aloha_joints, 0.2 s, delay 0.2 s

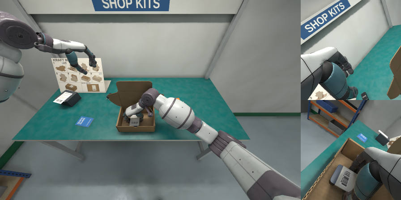R joints 59 22 -55 104 62 -74 -30, 562 114 823, 0 0 -100, 0 100 0, 66, tips 21 13 153, 29 100 154, 6 100 154. L joints 62 62 -17 118 70 -76 12, 677 331 1174, 17 -7 -98, -89 42 -18, 40, tips 21 -28 153, 30 -88 154, 5 -89 154. Torso joints 491. Base. Head 0 48. Camera 188 0 1455, 67 0 -74, 0 -100 0
[1.077, 1.074, -0.303, 2.063, 1.219, -1.334, 0.218, 0.34, 0.021, -0.028, 0.153, 0.030, -0.088, 0.154, 0.005, -0.089, 0.154, 1.024, 0.383, -0.967, 1.820, 1.086, -1.287, -0.530, 0.55, 0.021, 0.013, 0.153, 0.029, 0.100, 0.154, 0.006, 0.100, 0.154, 0.491, 0.000, 0.000, 0.000, 0.000, 0.836]

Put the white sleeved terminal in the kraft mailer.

[1.076, 1.074, -0.303, 2.062, 1.219, -1.334, 0.218, 0.34, 0.021, -0.028, 0.153, 0.030, -0.088, 0.154, 0.005, -0.088, 0.154, 1.024, 0.383, -0.967, 1.819, 1.085, -1.287, -0.530, 0.66, 0.022, 0.010, 0.153, 0.029, 0.109, 0.154, 0.006, 0.107, 0.154, 0.491, 0.000, 0.000, 0.000, 0.000, 0.834]
